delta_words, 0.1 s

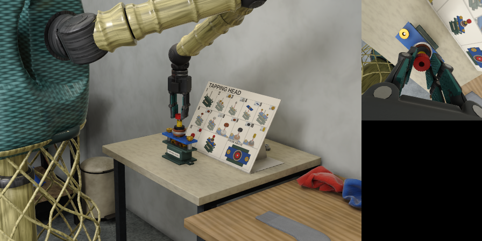R -1 516 1887, 0 100 0, 92 0 -39, 30. Base. Camera 708, 0 28 96, 100 -1 0

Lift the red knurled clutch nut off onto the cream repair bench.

R up 2 away 1 ccw 24 close 30 B500500500
